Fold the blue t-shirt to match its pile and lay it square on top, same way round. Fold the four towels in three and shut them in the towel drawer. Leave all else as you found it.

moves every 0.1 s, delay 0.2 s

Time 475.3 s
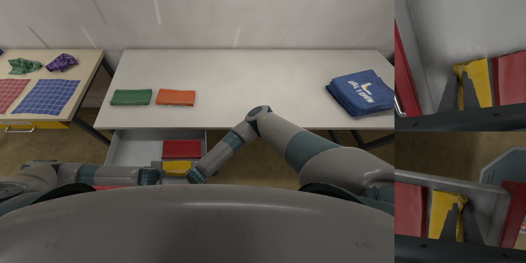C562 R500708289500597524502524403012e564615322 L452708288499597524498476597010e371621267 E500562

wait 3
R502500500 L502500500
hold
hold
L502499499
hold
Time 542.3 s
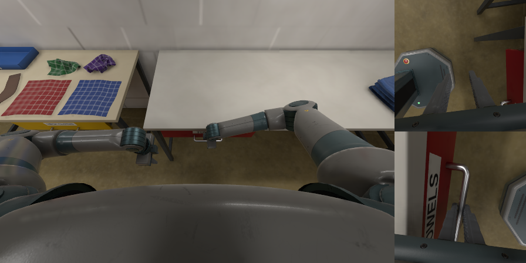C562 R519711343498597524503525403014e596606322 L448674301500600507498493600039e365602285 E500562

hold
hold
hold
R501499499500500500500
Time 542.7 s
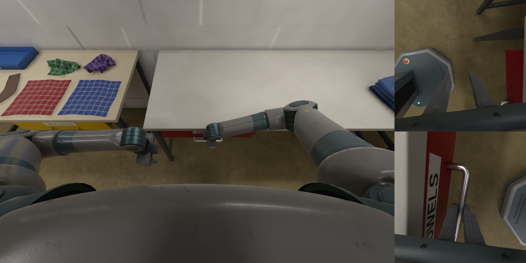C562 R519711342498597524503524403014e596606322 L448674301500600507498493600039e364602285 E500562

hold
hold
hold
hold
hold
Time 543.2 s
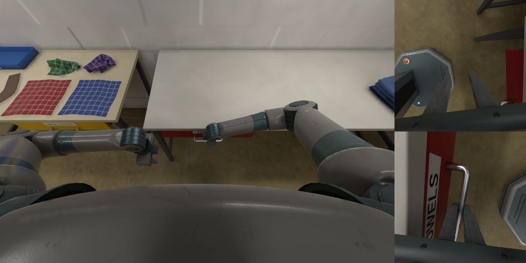C562 R519711342498597524503524403014e596606322 L448674301500600507498493600039e364602285 E500562

hold
hold
R501499499500500500515
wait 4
R500496499
R500493498501500500500
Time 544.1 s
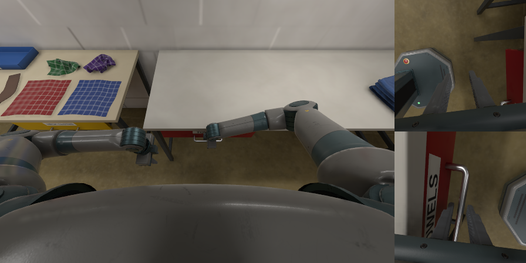C562 R520711342498597524503524403029e596606322 L448674301500600507498493600039e364602285 E500562

R500486496
R500480494
R500477492
R501477489500500500504
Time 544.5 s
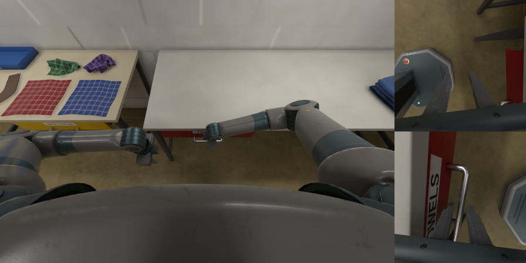C562 R519708341498597525503525403029e596605322 L448674301500600507498493600039e364602285 E500562

R502474481
R503469473499500500506
R508467467498500500500
R514468464497501499504e516487500
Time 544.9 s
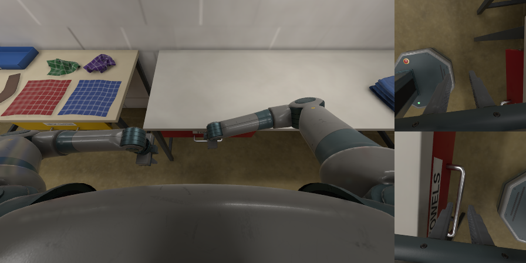C562 R520700337498597525503525403037e599602322 L448674301500600507498493600039e364602285 E500562

R521472463496501499500
R525475463496501499500
R529478463496500499500
R531480464497500499505
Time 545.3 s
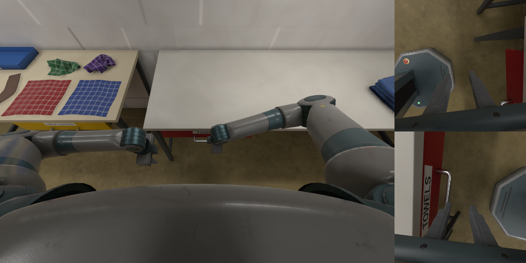C562 R524690325498598522502522402041e605599322 L448674301500600507498493600039e364602285 E500562

R533482464497500500500
R534484465497501500500
R534486466
R532487468498500499503e529490484
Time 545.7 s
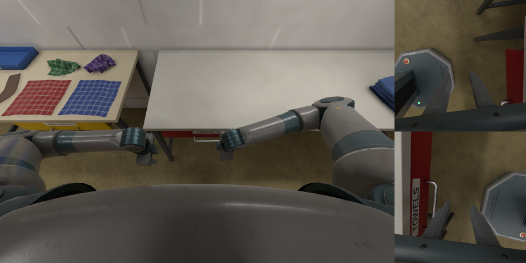C562 R535683314499598518502519402046e615596318 L448674301500600507498493600039e364602285 E500562

R529489470498500499500
R526491475
R522493479498501499500
R518495483
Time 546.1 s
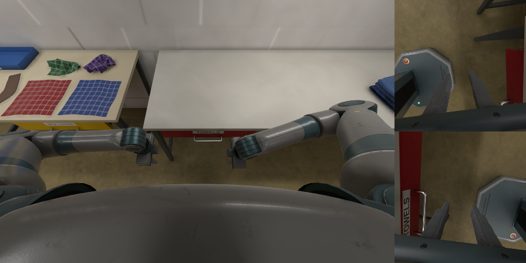C562 R546679304499599516502516401049e625593312 L448674301500600507498493600039e364602285 E500562

R512496487
R509497491
R505498494
hold
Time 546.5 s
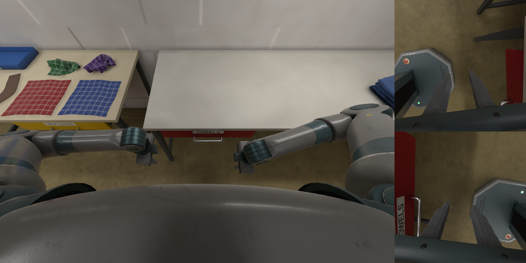C562 R551677299500599515501515401049e631592307 L448674301500600507498493600039e364602285 E500562

hold
hold
hold
hold
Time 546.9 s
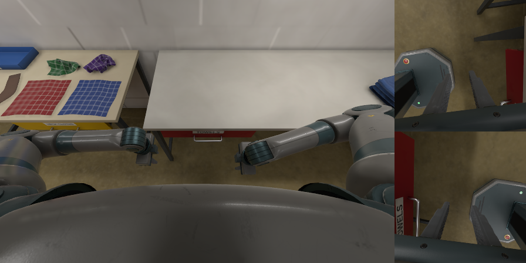C562 R552677298500599515501515401049e633591306 L448674301500600507498493600039e364602285 E500562

hold
hold
hold
hold
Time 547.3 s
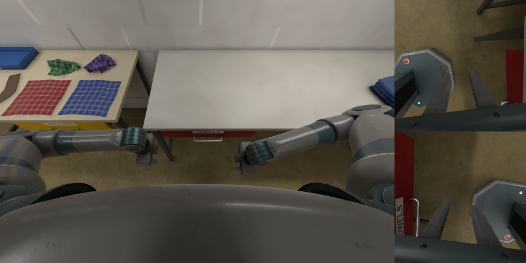C562 R552677298500599515501515401049e633591306 L448674301500600507498493600039e364602285 E500562

hold
hold
hold
hold
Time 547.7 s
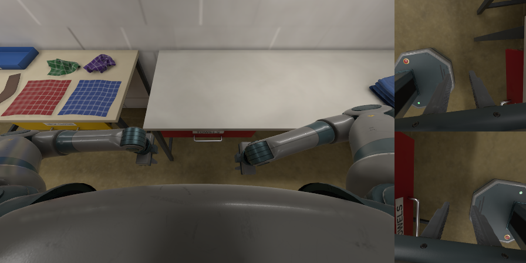C562 R552677298500599515501515401049e633591306 L448674301500600507498493600039e364602285 E500562

done
